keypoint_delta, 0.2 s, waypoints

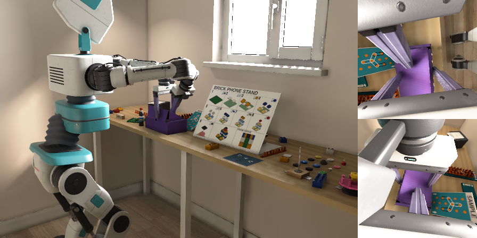R -29 357 1856, -36 81 46, 77 -1 64, 0. L -70 385 1879, 4 100 4, -77 6 -64, 103. Base. Camera 480, 0 21 98, 100 -1 0

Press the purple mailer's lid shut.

R501501500 L501501501503500502496500496 B500500500
